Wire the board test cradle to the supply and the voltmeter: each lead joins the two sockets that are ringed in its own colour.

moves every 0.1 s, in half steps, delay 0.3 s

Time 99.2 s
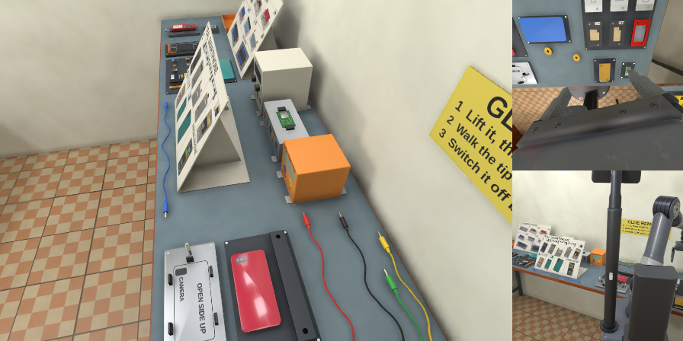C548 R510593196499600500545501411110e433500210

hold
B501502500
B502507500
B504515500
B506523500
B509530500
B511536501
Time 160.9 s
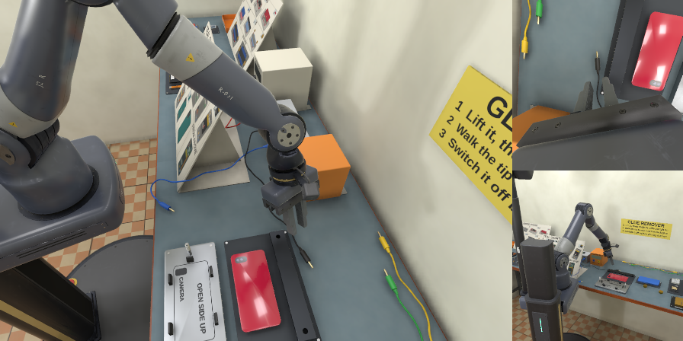C548 R525641327519594471421498439021e457523346

R503502496496510497500
R500500500
hold
R498500500
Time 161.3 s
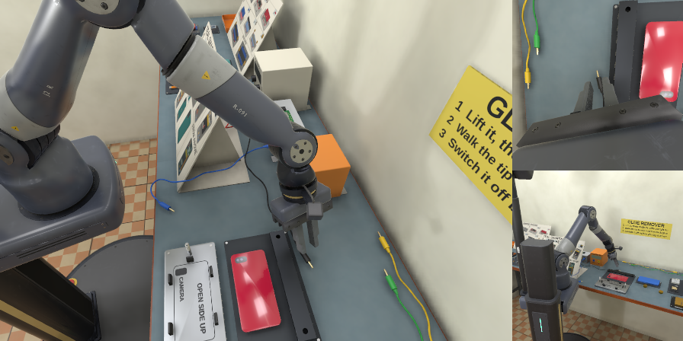C548 R529644320519592465412500452021e461527344

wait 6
R498498502
hold
hold
hold
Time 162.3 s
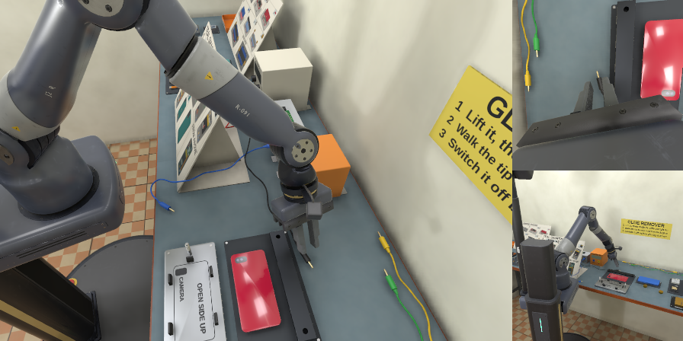C548 R530644320519591464411500454021e462528345

R498510500
R498522502500502500500
R498532502
R498534502
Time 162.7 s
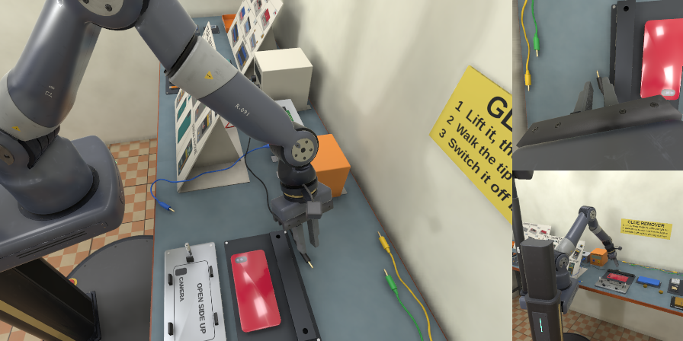C548 R529645320519591464411500454021e462528345

R498532502
R498528500
R498520500
R498512500
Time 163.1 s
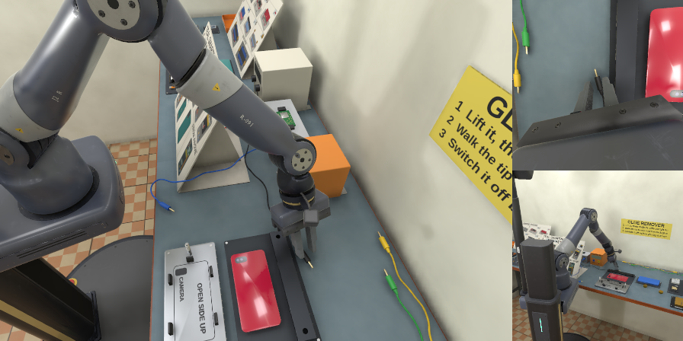C548 R529652320518591464411500455021e465531345

R500510500
hold
hold
R498510500502500498479
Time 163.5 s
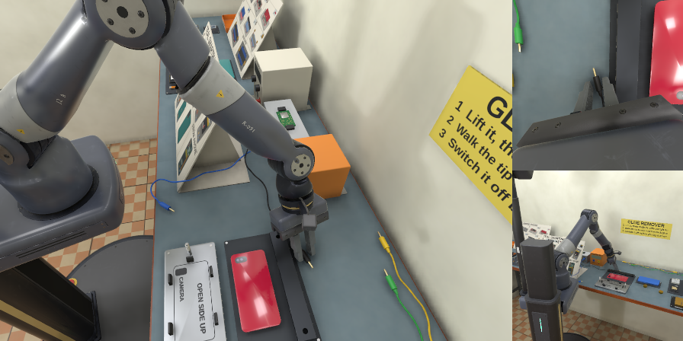C548 R529654320518591463411500455021e467534345

hold
hold
R508510503
hold
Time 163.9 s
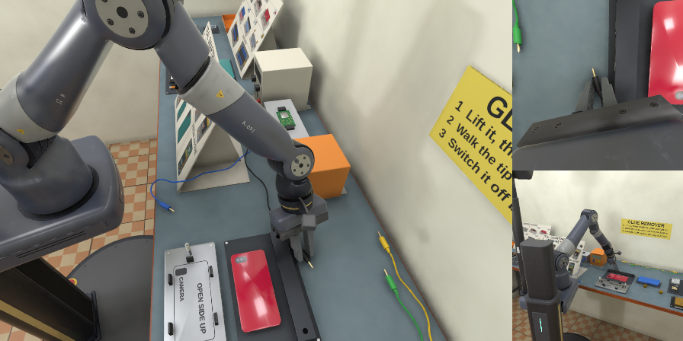C548 R528654320518591463411499455013e467534345

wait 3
R504490503498496502500
R501466504495492505500
R496436503491488509500
R489418505487484510500
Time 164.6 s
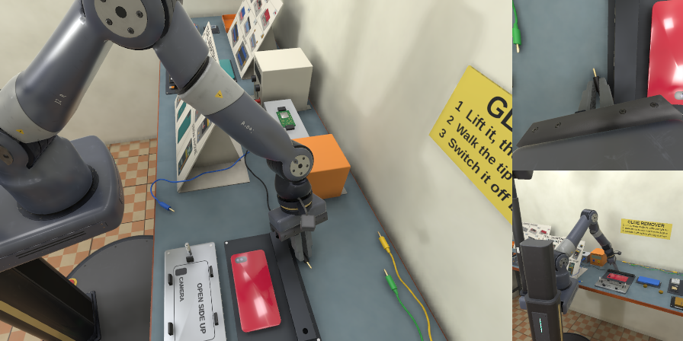C548 R528655320518591463411499455010e467534345

R483418508482480514500
R478428511480478516500
R476446511480478514500
R478466511482480512500
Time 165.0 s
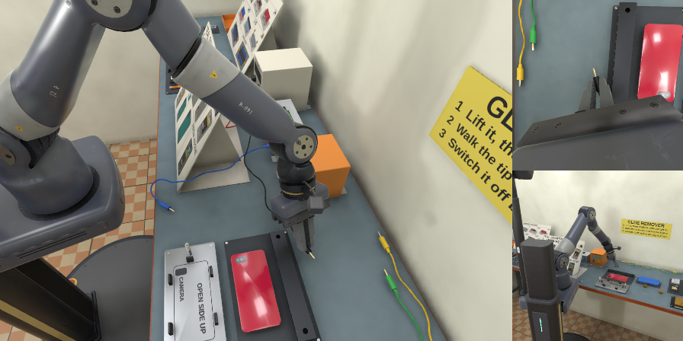C548 R528643321516590459415491448010e461527347

R483478510485484510500
R487482506487488508500
R492490503
hold
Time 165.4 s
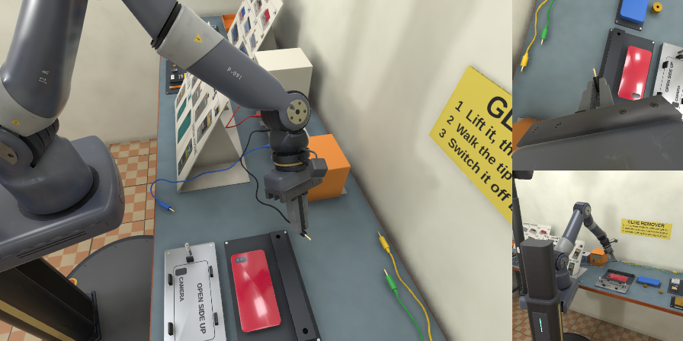C548 R524631324515585449426475437010e455521351

R498500500500500500500
hold
B500501500
B502507500
B504518500
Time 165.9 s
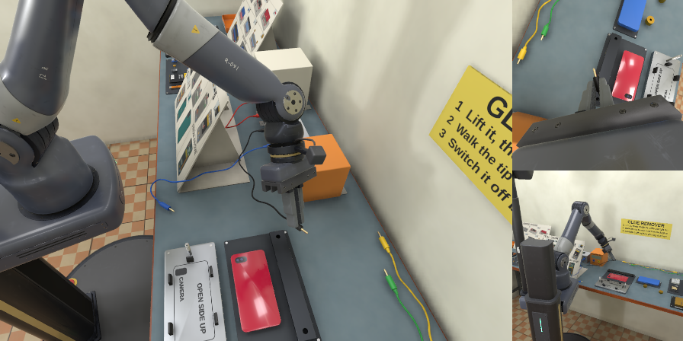C548 R522629325515582445431469435010e454520353

R500498502 B507532500
B510544500
B512552500
B513557500
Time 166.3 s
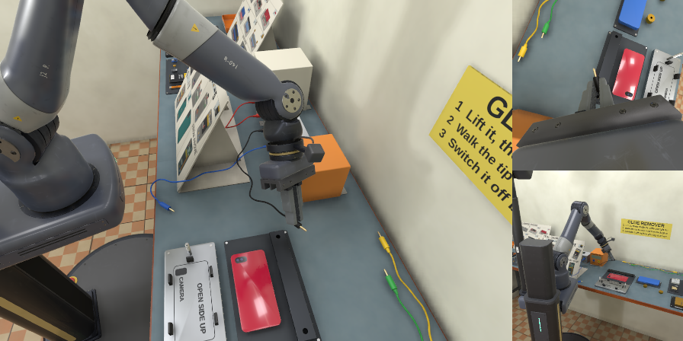C548 R521629327515583445431469434010e453520356

B514560500
B514561500
B513558500
B511550500
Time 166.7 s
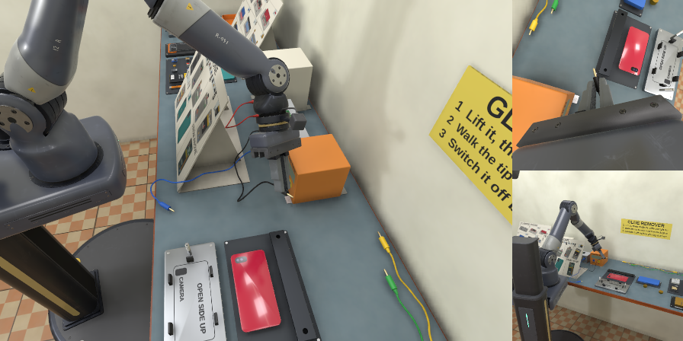C548 R516629349515582445431469435010e448520378

B510541500
B507531500
B504519500
hold
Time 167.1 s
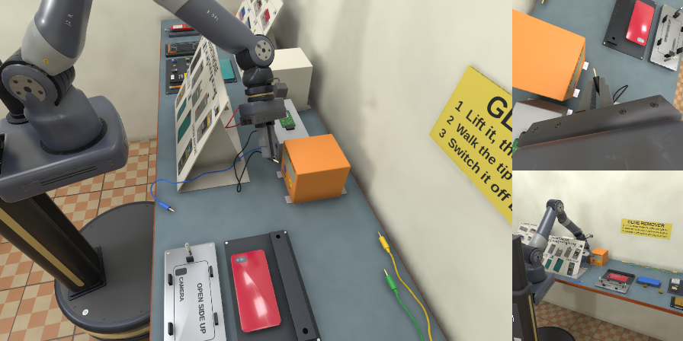C548 R510629374515582445431469435010e442520402

hold
hold
hold
hold
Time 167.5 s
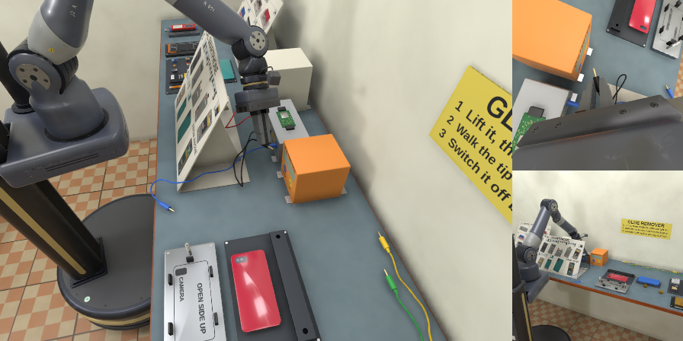C548 R507629383515582445431469435010e440520411

hold
hold
R496494514496496503500
R492488533493490507500
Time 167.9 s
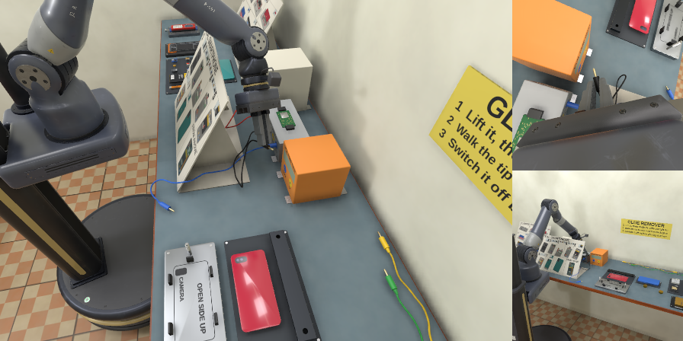C548 R508629383515582445431469435010e440520411

R487476557489492511500
R480468574484496512500
R474464589482498514500
R469462595482502516500
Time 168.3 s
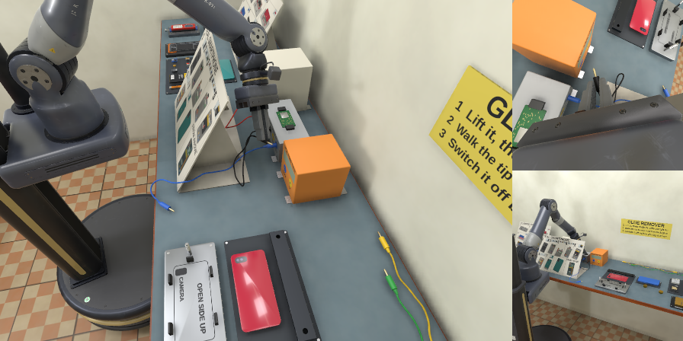C548 R507627388514581443435464433010e439520413

R467466597482504516500
R465470598484502516500
R463476600484498516500
R461484600484496516500
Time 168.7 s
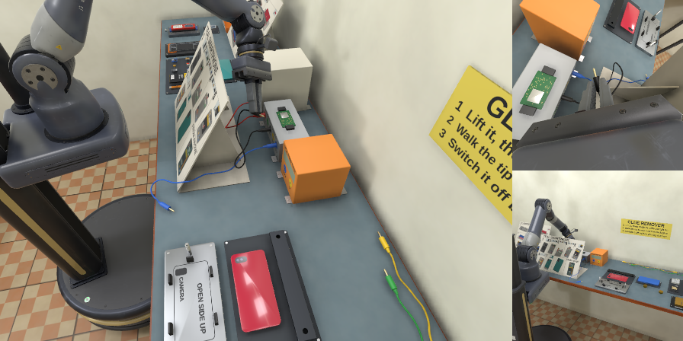C548 R501620407506573432440449439010e437520425

R463496600486490516500
R467508597487484519500
R472524591490478517500
R479538584492470515500
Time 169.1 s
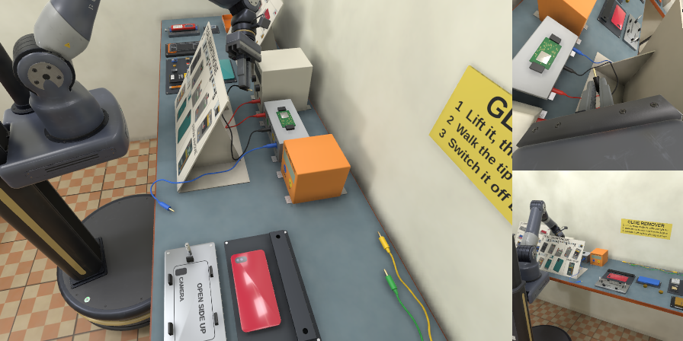C548 R493615429500564424449434445010e436524439

R489544569494464513500
R495548556497462510500
R501550542499462506500
R503552537499462504500
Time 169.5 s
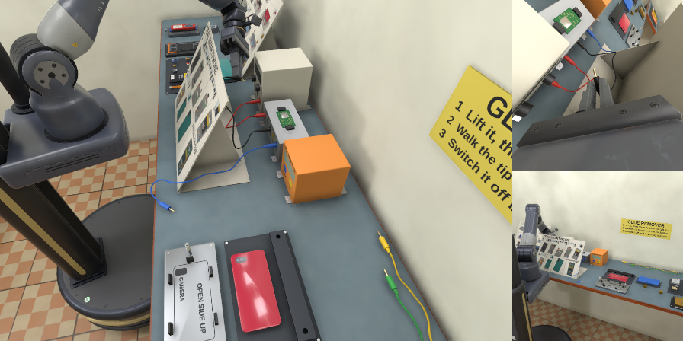C548 R488621449508559419468425442010e434531452

R506550529500462502500
R509546523498462502500
R508542517498464500500
R506538513498466500500
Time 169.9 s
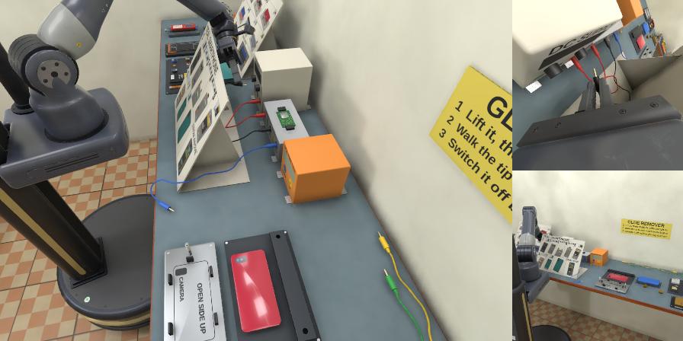C548 R488633458528558423489423438010e432536461

R505530507496472499500
R506522503496478499500
R506514501496484499500
R502508500496490499500
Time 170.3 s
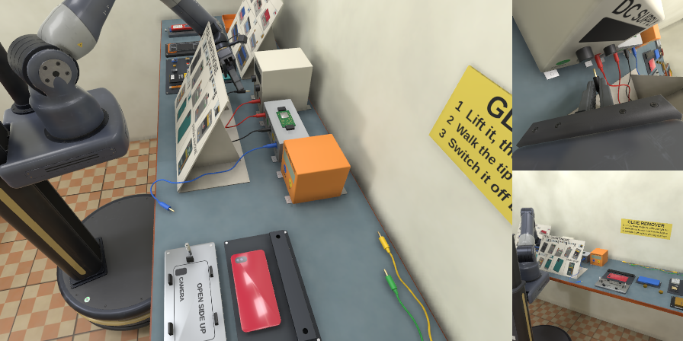C548 R490642462546557432506421439010e430539465

R500502498
hold
hold
R500498498
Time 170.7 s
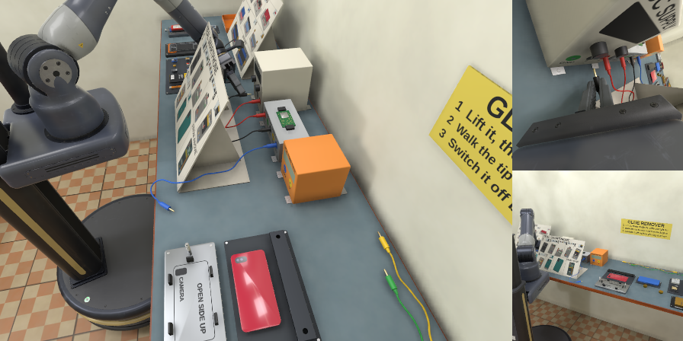C548 R491645463554554435512419442010e430541466

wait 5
R499498496
hold
R501498496
hold
hold
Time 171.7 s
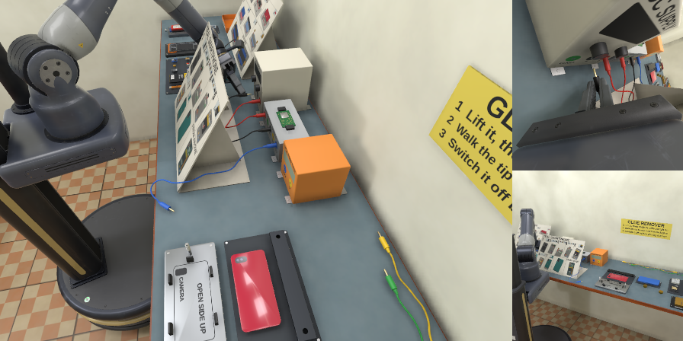C548 R491645462553554435512419442010e430541466

R506500497
R515500496
R521500497
R522500499
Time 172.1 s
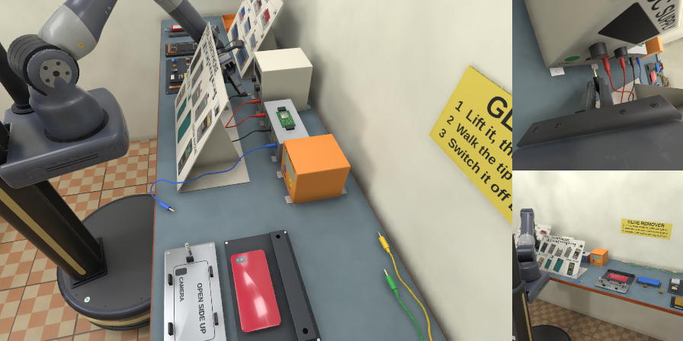C548 R492645462553554435512419442010e430541466

R522498501
R524498503
R526498503
R526498501
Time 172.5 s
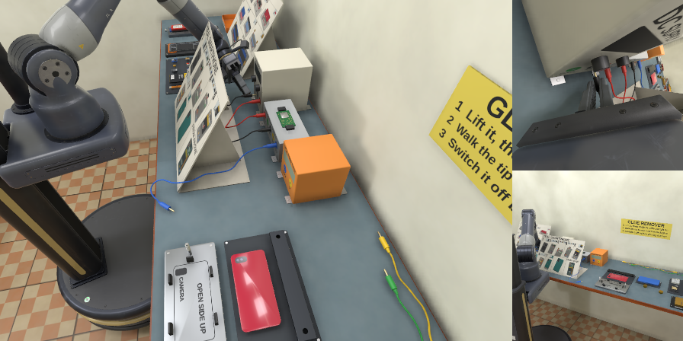C548 R496645462553554435512419442010e432542465

R526498501
R532498504
hold
hold
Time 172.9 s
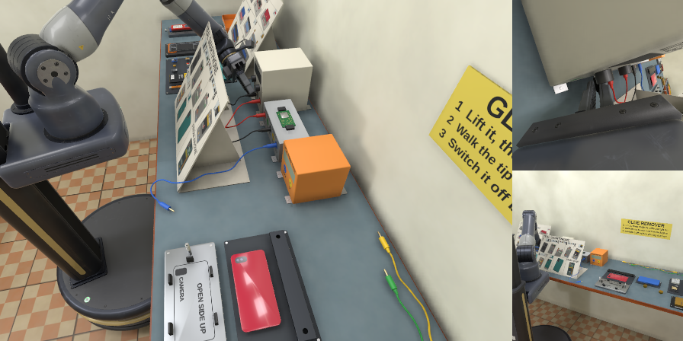C548 R500645463552555434512419442010e434544465

hold
R508498499503494494500
R498498498
R496498497
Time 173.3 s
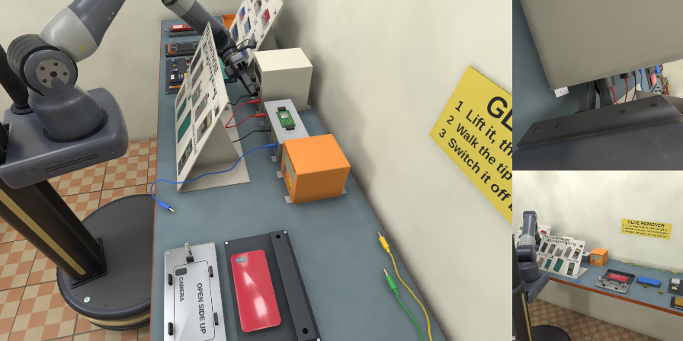C548 R501645463551555434512419442010e435545465

hold
hold
hold
R496498497500500500514
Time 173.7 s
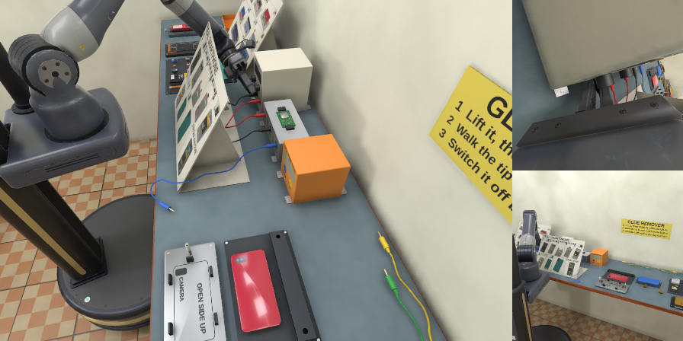C548 R501645463554554435512420442010e435544465

hold
hold
R500498498
hold
hold
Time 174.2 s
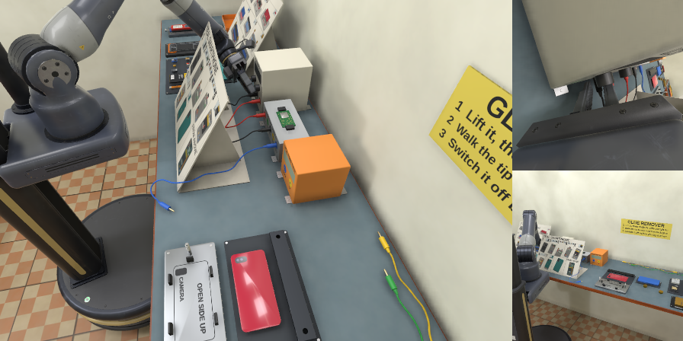C548 R500645463553554435512420442024e434544465

hold
R489490505506504503500
R480480514511508508500
R473466519515510510500
R469454518518514514500
R468442514522516517500
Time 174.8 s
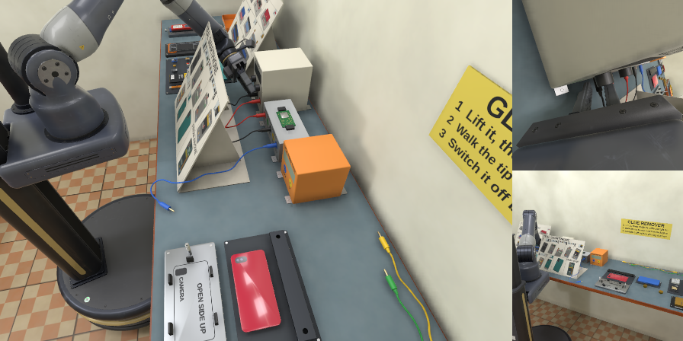C548 R499644463552556436512420440024e434543465

R470434510526518518500
R471430506526518518500
R471426504526518518500
R476428501526518516500
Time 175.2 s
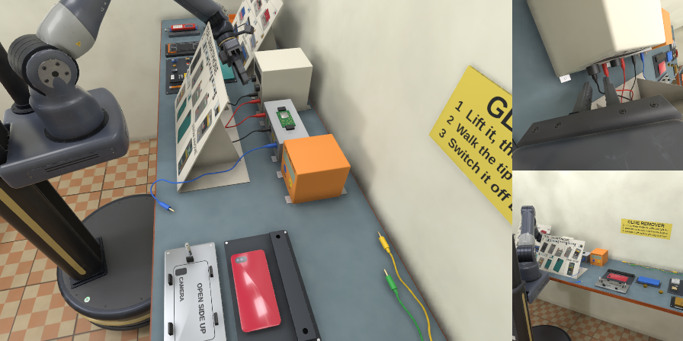C548 R493635468540569439513430429024e429533460

R478432497526520516500
R485442494524518515500
R489448492523516513500
R493462491519512511500
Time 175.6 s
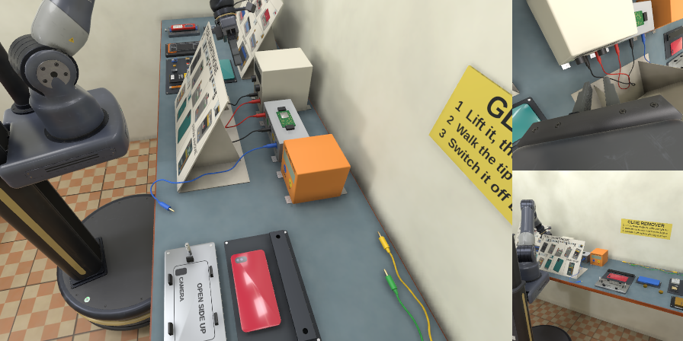C548 R488620469523584450510447416024e424521450

R497474492513508508500
R501488494508506503500
hold
R498498498500500500500
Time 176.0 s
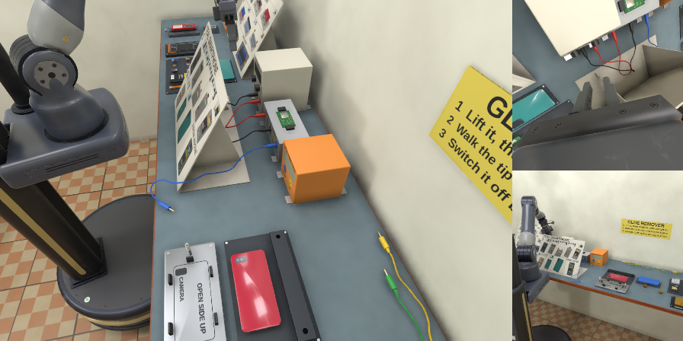C548 R485609469509593463504463407024e421515442

hold
hold
B499495500
B497487500
B494478500
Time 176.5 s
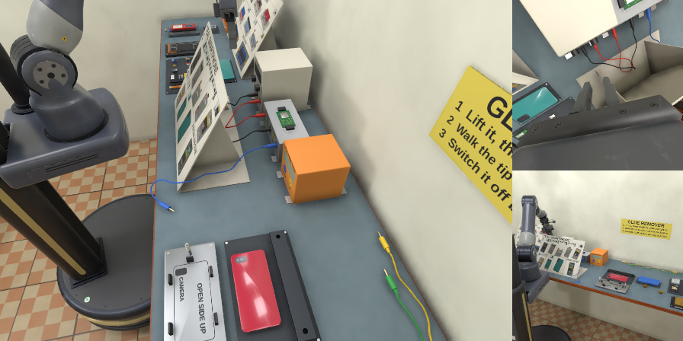C548 R485607468507594466502466406024e421514441

B492469501
B490461501
B489454501
B487447501
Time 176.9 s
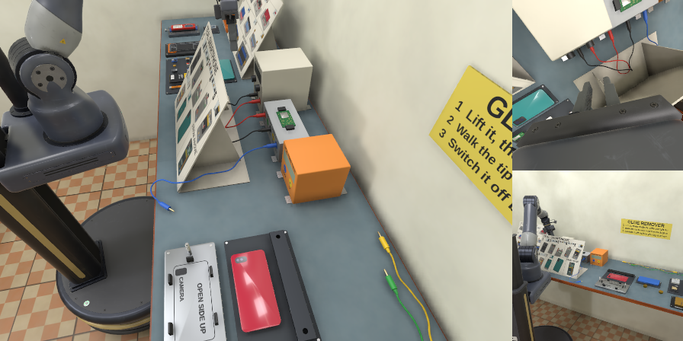C548 R486607463507594466502466406024e422514435

B485441501
B484437501
B484435501
B483433501
